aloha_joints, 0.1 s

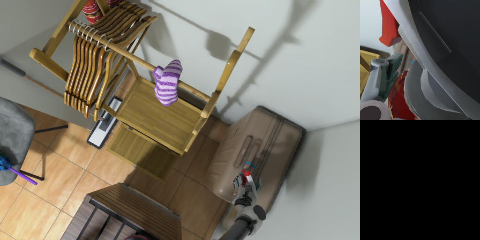R joints 33 22 114 78 23 79, 791 -334 961, 70 1 -72, -1 -100 -2, 68. Camera 704 -40 2202, 13 7 -99, 49 -87 1
[0.583, 0.385, 1.985, 1.357, 0.407, 1.378, 0.60]

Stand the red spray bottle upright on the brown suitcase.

[0.585, 0.389, 1.988, 1.369, 0.407, 1.364, 0.57]
